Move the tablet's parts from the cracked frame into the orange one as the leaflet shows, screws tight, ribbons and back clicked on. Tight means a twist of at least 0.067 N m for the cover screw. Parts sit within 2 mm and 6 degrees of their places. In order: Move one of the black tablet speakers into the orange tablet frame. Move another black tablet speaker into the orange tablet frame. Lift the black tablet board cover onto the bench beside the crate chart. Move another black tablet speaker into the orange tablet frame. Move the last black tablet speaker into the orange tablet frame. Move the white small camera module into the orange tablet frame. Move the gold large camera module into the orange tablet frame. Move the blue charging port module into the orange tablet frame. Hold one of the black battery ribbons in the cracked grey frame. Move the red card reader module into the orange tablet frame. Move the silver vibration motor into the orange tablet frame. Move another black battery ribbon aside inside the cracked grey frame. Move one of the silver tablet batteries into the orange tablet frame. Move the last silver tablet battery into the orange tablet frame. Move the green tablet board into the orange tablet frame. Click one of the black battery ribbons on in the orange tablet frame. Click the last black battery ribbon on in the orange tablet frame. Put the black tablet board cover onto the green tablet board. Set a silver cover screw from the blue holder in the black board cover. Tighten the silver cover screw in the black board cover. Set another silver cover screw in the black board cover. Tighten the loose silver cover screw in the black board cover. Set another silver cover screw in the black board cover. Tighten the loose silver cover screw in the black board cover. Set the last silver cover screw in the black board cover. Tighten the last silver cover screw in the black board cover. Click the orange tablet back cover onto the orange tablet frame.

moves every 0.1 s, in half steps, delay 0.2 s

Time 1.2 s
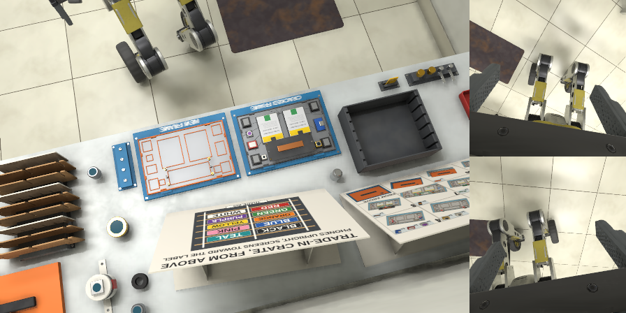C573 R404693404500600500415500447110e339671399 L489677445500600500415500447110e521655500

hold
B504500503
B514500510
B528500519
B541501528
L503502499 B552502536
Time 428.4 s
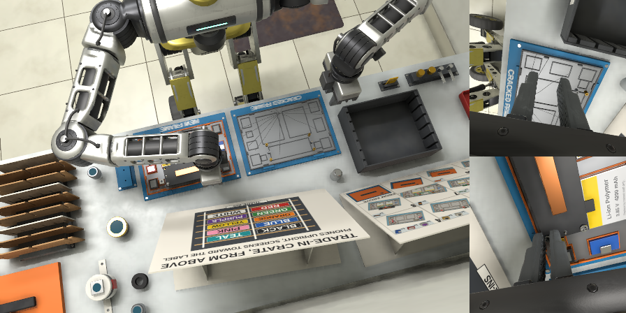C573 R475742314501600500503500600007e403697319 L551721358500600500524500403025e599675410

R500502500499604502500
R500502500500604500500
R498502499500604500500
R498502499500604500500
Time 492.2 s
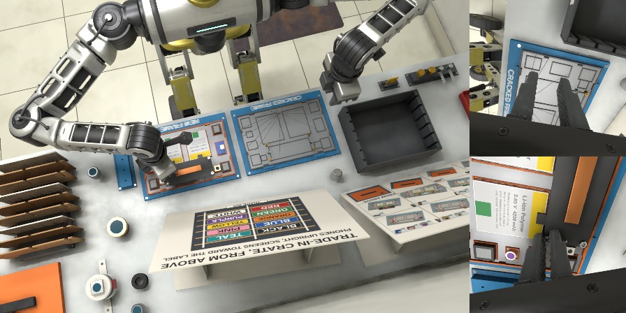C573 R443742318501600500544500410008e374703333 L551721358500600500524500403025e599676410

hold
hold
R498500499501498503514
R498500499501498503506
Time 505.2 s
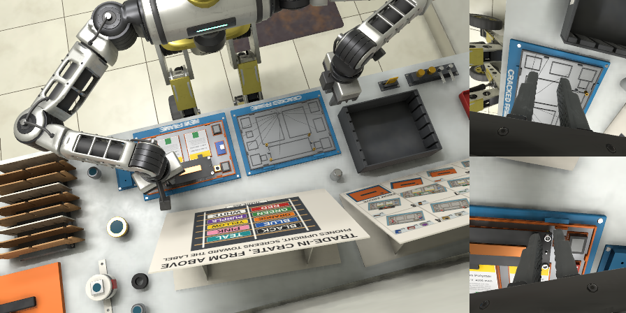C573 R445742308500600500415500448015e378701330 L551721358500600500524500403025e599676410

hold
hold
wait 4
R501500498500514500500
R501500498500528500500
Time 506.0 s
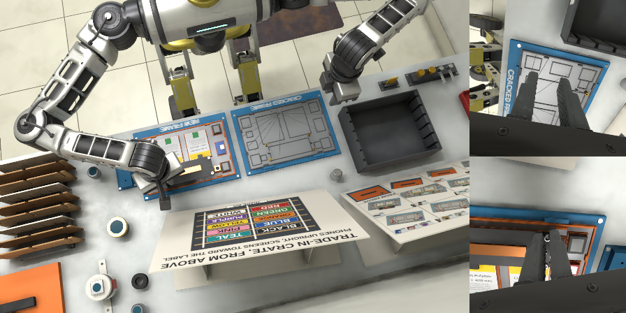C573 R445742308500600500415500448007e378701330 L551721358500600500524500403025e599676410

R501500498500534500500
R500500500500532500500
R500500500500524500500
R500500500500516500500
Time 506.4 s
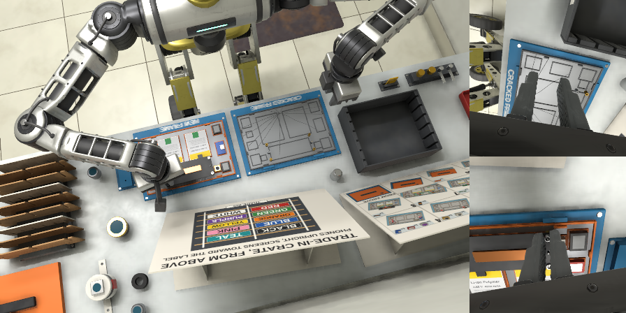C573 R445742307500600500406500465007e378702330 L551721358500600500524500403025e599676410

R500500500500512500500
R500500500500512500500
R500500500500512500500
R500500500500512500500
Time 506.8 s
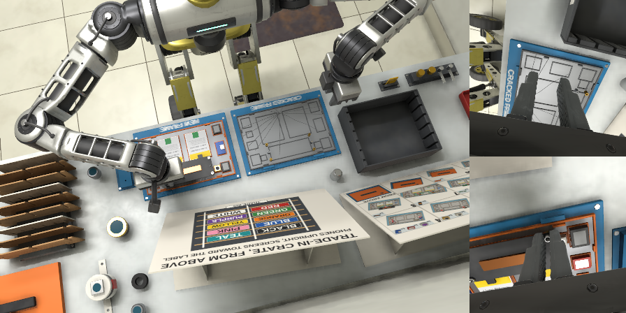C573 R445742307500600500403500477008e378702330 L551721358500600500524500403025e599676410

R500500500500500500500
R500500500500494500500
hold
hold
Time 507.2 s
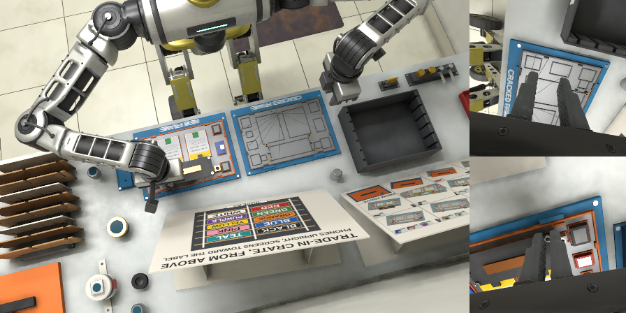C573 R445742307500600500402500481008e378702330 L551721358500600500524500403025e599676410

hold
R500500500500500500514
R500500500500500500510
hold
R500494500
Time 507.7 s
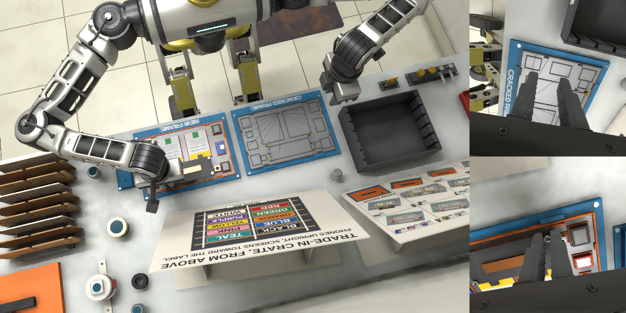C573 R445742307500600500402500480022e378702330 L551721358500600500524500403025e599676410

R500486500
R500476500
R500472500e502480496
R501478498
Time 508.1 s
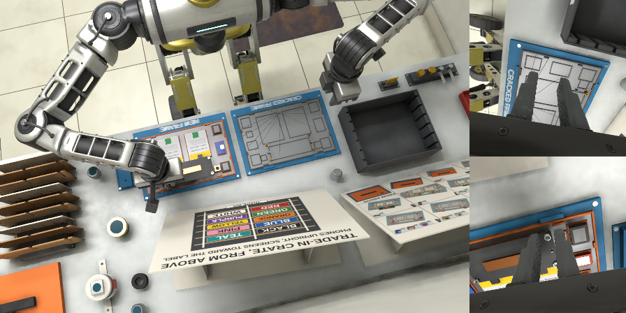C573 R445740307500600500402500480018e379701330 L551721358500600500524500403025e599676410

hold
hold
hold
R500498500 L500498500
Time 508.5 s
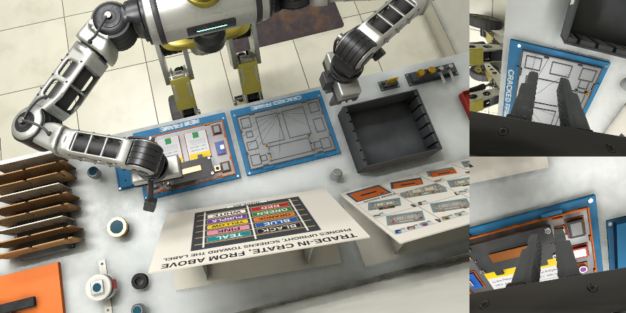C573 R445736307500600500402500480018e379698329 L551721358500600500524500403025e599677410

R500488500e500486500 L500488500e500486500
R500472500e500468500 L500472500e500470500
R500456500e500458500 L500456500e500458500
R500448500e501454498 L500448500e500454500
R500450500e501454498 L500450500e500456500
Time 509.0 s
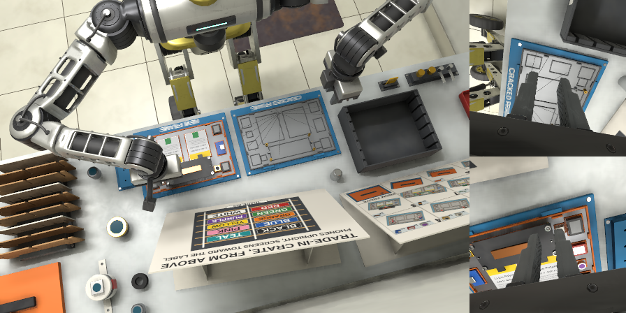C573 R445732307500600500402500480018e379693329 L551716358500600500524500403025e599671410

R500458500e500458500 L500458500e500460500
R500462500e500462500 L500462500e500462500
R500462500e500464500 L500464500e500462500
R500462500e500462500 L500462500e500462500
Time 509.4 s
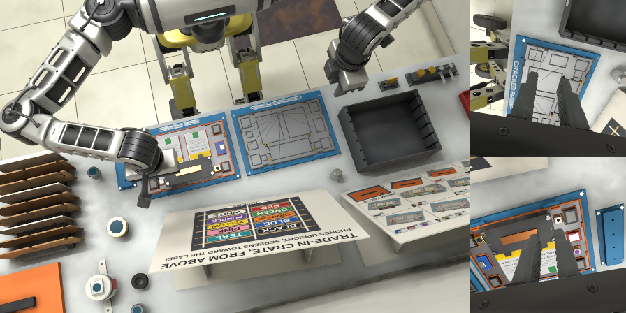C573 R446722307500600500402500480018e379684329 L551706358500600500524500403025e599662410

R500468500e499464502 L500466500e500462500
R500478500e497470501 L500478500e502468501
hold
hold
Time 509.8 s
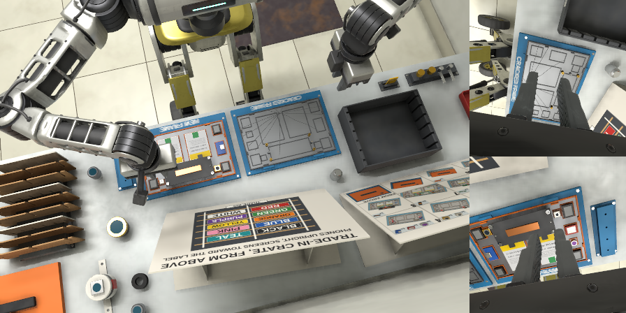C573 R446714307500600500402500480018e379676329 L551698358500600500524500403025e599654410

hold
R500498500
hold
B500500501
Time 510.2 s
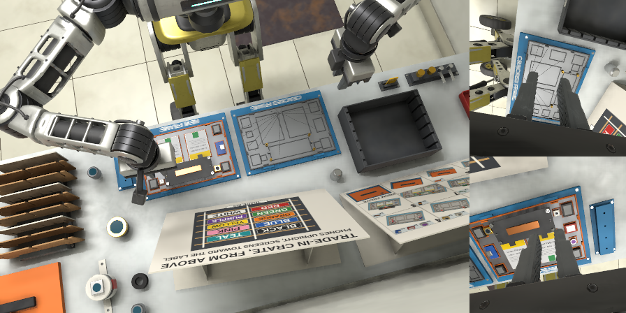C573 R445714307500600500402500480018e379676329 L551698358500600500524500403025e599654410

B500500505
B499500512
B498500520
B498500527
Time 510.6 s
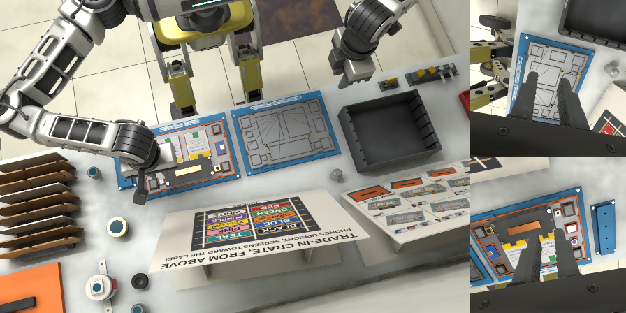C573 R447714307500600500402500478018e380676328 L552698359500600500526500403025e599654413

R502500501 B498500533
B498500539
L501500503 B497500545
B496500551
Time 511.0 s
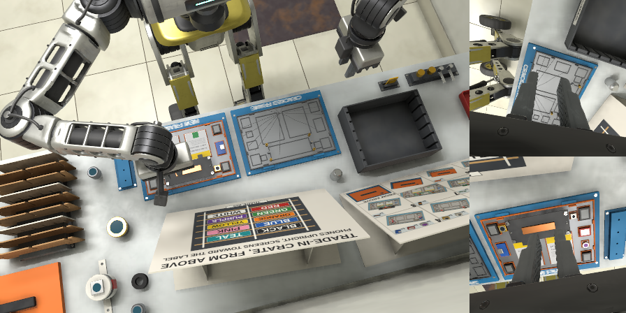C573 R458714306500600500405500469018e389676320 L557698368500600500535500406025e599654426

B496500556
B496500561
R503500499 B496499566
B495499571
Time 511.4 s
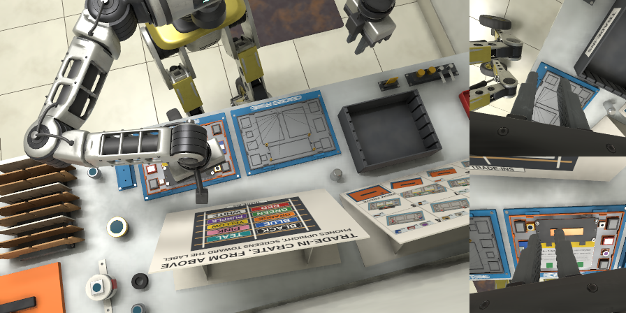C573 R479714308500600500412500452018e406676310 L564698388500600500552500415025e595654449

B495500574
B495500577
B495500580
B494499582
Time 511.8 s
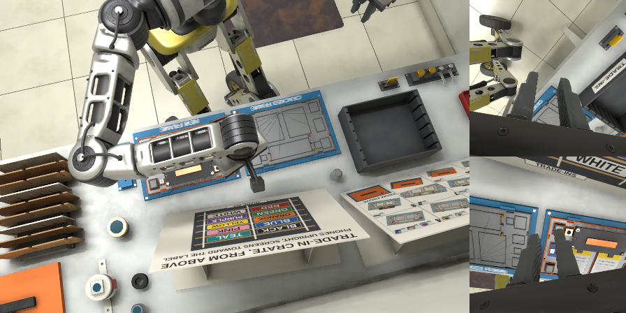C573 R499714313500600500424500436018e430676301 L567698408500600500568500426025e584654478

B494499584
B494499585
B495500586
B495500585
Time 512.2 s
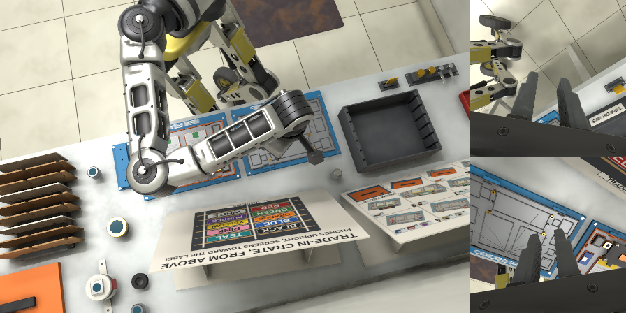C573 R526714328500600500445500417018e460676297 L565698438500600500586500448025e565654506

B495500584
B494499583
B494499582
B495500580
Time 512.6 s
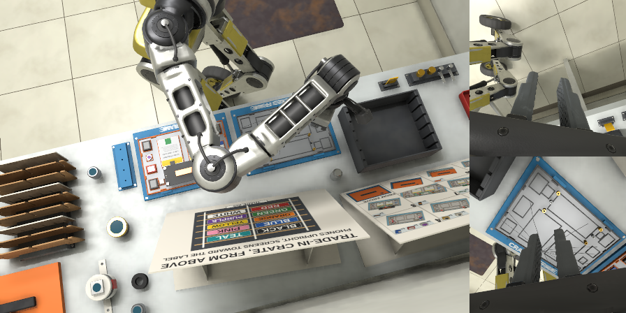C573 R546714347500600500467500405018e490676300 L555698464500600500596500471025e539654530

B495500577
B495500573
B495500569
B496500565
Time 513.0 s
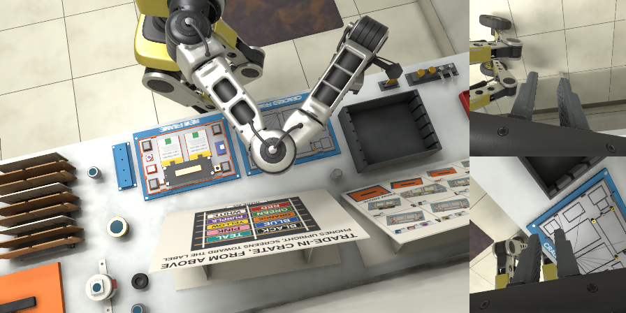C573 R558714366500600500487500401018e515676310 L544698482500600500600500491025e510654545

B496499560
B496499555
R499500497 B497500549
B497500543
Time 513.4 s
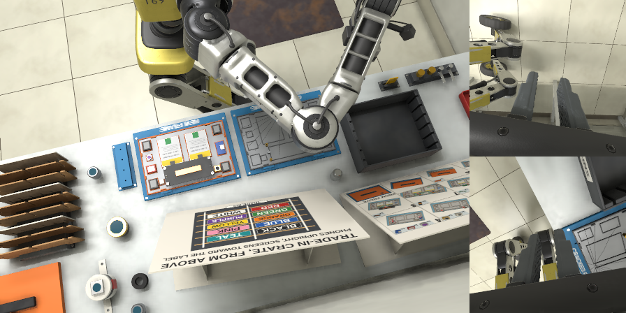C573 R565714384500600500505500400018e534676322 L530698496500600500600500509025e485654551

B498500537
B498500531
B498500525
R500500500 B499500518
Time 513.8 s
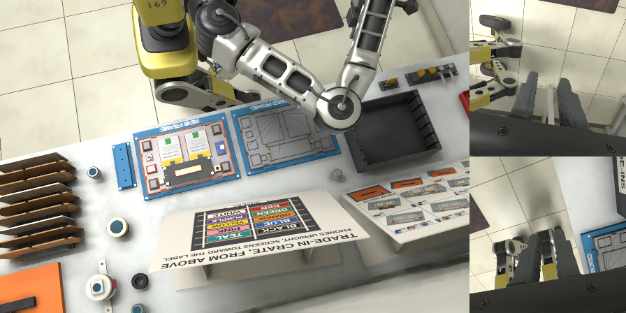C573 R568714397500600500517500401018e544676331 L520698503500600500598500521025e470654554

R499500497 L501500498 B499500511
hold
B492500500
B481500499
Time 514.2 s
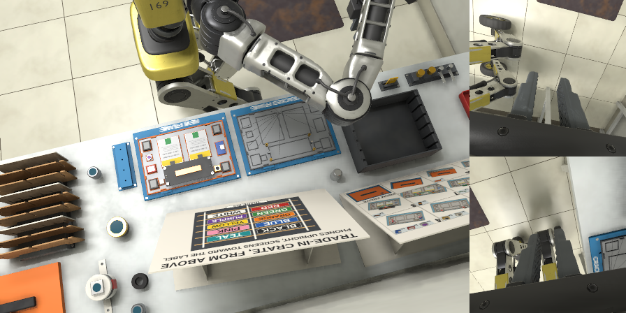C573 R568714400500600500520500402018e547676334 L517698505500600500597500524025e465654554

L498498499 B467500500
B455500501
B446500501
B440500500
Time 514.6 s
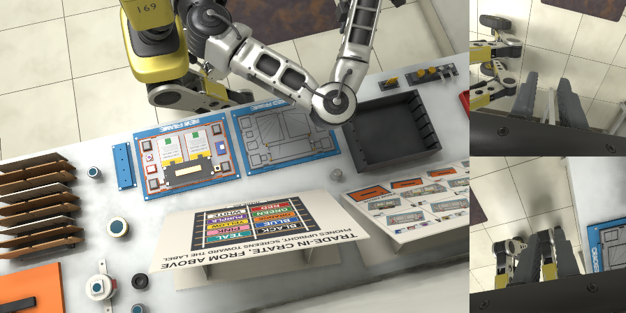C573 R556714397499600500520500402018e534676330 L505698502499600500597501524025e453654551

B437500500
B436500501
B438500501
B444500500
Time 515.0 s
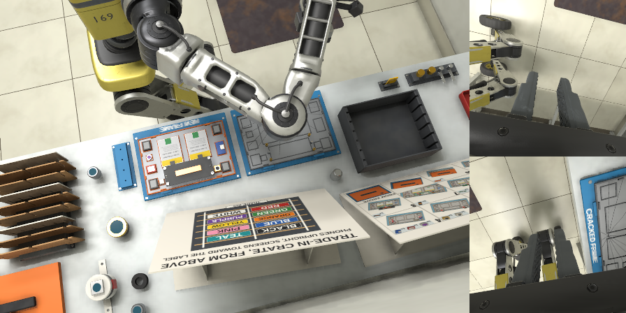C573 R527714390500600500521500402018e509676324 L476698495500600500597500524025e427654544

B452500500
B462500500
R502500501 B473500500
B487500500
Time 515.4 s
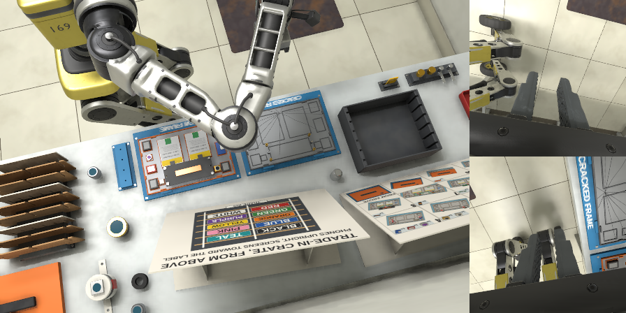C573 R509714385500600500521500402018e488676318 L458698490500600500597500524025e406654539

B497500498
B502500492
B502500483
B502500474
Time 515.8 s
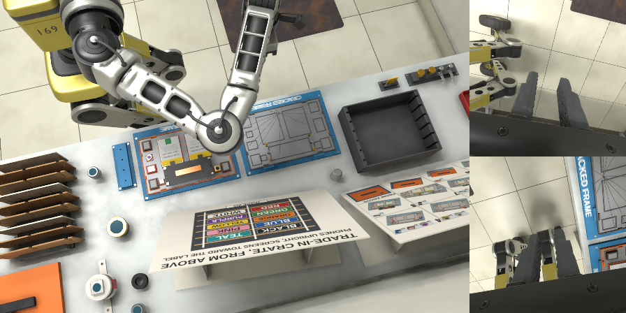C573 R506714384500600500520500402018e484676317 L456698489500600500597500524025e404654538

B503500466
B504500458
R499500497 L501500498 B505500451
R499500497 L501500498 B505499444
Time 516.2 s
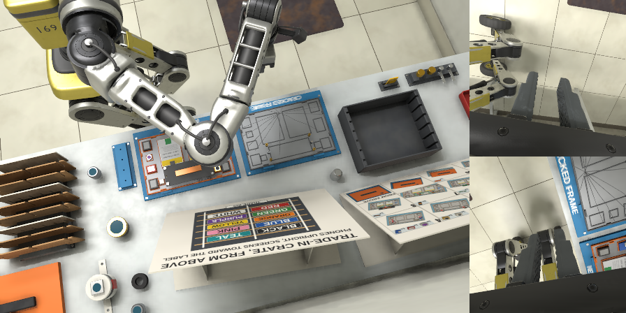C573 R505714373500600500510500400018e476676309 L465698483500600500599500514025e418654537

B506499438
B507500432
B507500428
B507499424
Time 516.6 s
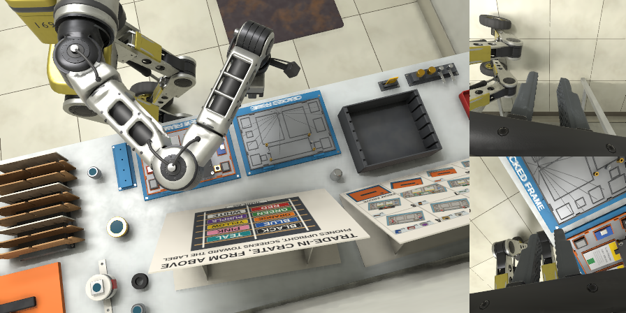C573 R499714354500600500492500400018e459676296 L480698469500600500600500496025e444654531

B508499421
L501500498 B509500418
R500500500 B509500417
B508499416
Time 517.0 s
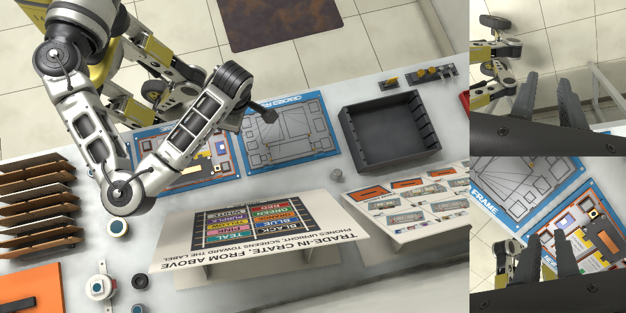C573 R487714332500600500469500405018e434676285 L496698448500600500596500472025e474654517

B508499417
B508499419
B508500421
B508500424
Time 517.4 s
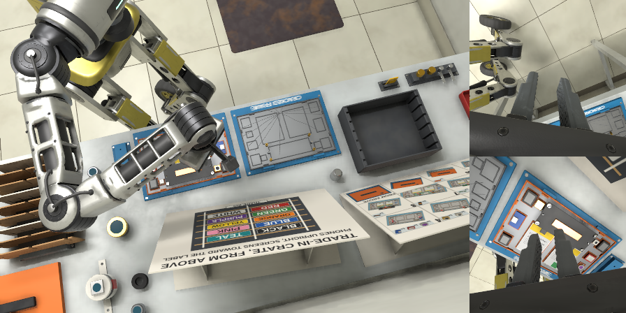C573 R469714312500600500446500416018e406676280 L506698423500600500586500450025e502654494

B507499428
B507499433
B506500438
B506500444
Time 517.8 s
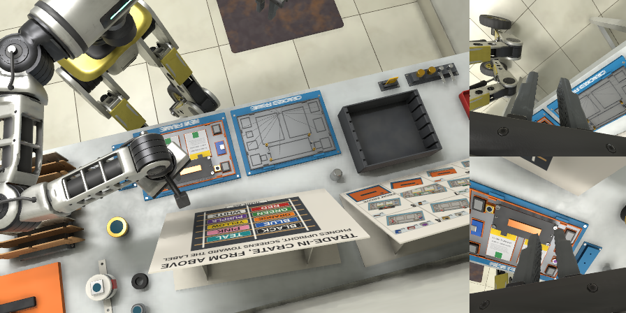C573 R449714299500600500429500429018e381676281 L510698399500600500573500432025e522654469

B505500451
L499500502 B504500459
R502500501 B503500467
B503500475
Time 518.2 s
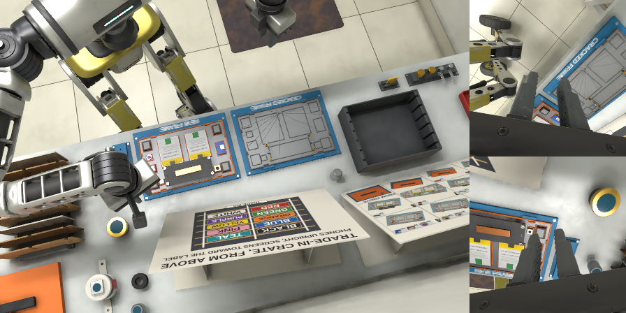C573 R433714293500600500419500442018e364676285 L509698381500600501561500421025e532654450

B502500483
L502500501 B501500492
R502500501
hold
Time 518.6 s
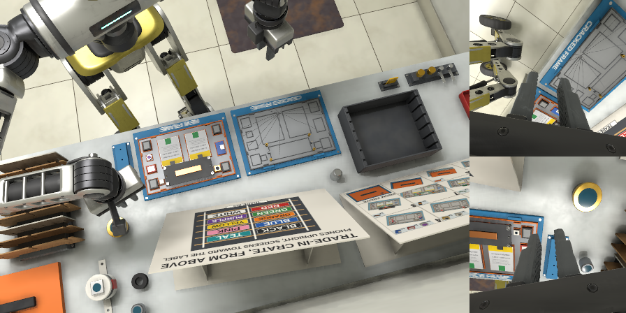C573 R429714291500600500416500445018e359676287 L508698377500600500558500418025e534654443

L500500500
hold
hold
R494500493500506500528
R485500485500514500500
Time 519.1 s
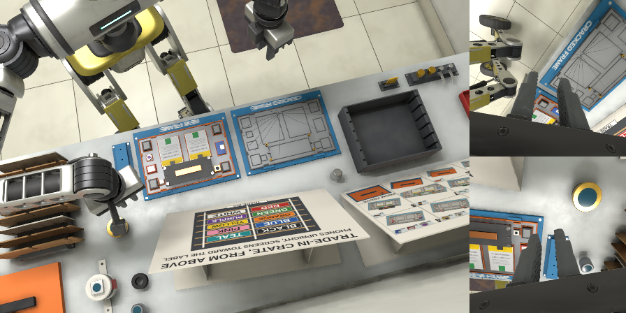C573 R429714291500600500416500445018e359676287 L509698377500600500558500419025e534654444

R476500474500524500500
R472500470500530500500
R469502467500532500500
R467502466500532500500
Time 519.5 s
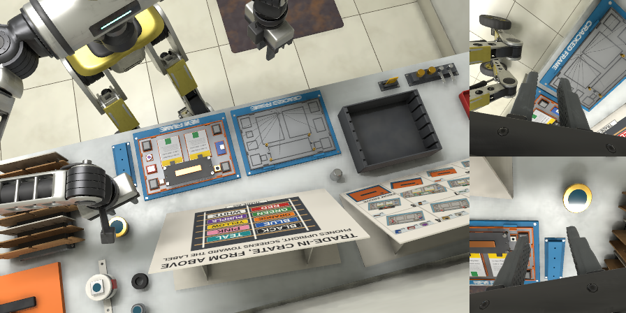C573 R425714287500600500409500459046e355676288 L509698377500600500558500419025e534654444

R465500465500532500500
R463500464500532500500
R463500464500532500500
R466498463500532500500
